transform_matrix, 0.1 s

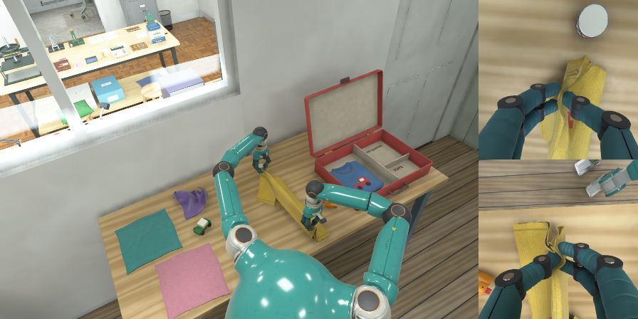R 397 87 128, 1 0 -100, -87 48 -1, 0, tips 0 -5 145, 12 7 147, -12 7 146. L 603 460 123, 0 1 -100, 88 -48 -1, 0, tips 0 12 145, 12 -5 147, -12 -6 147. Base. Camera -453 -215 1334, 59 45 -67, 54 -83 -9
right matrix: -0.485 -0.875 0.013 0.397 -0.875 0.485 0.000 0.087 -0.007 -0.011 -1.000 0.128; gripper: 0.000; thumb: 0.000 -0.005 0.145; index: 0.012 0.007 0.147; middle: -0.012 0.007 0.146
left matrix: 0.482 0.876 -0.004 0.603 0.876 -0.482 0.007 0.460 0.005 -0.007 -1.000 0.123; gripper: 0.000; thumb: 0.000 0.012 0.145; index: 0.012 -0.005 0.147; middle: -0.012 -0.006 0.147
base: 0.000 0.000 0.000

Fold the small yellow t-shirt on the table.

right matrix: -0.485 -0.874 0.013 0.411 -0.874 0.485 -0.001 0.078 -0.006 -0.012 -1.000 0.144; thumb: 0.000 0.024 0.126; index: 0.012 -0.016 0.134; middle: -0.012 -0.016 0.134
left matrix: 0.482 0.876 -0.003 0.617 0.876 -0.482 0.008 0.452 0.006 -0.007 -1.000 0.140; thumb: 0.000 -0.017 0.127; index: 0.012 0.019 0.133; middle: -0.012 0.017 0.134
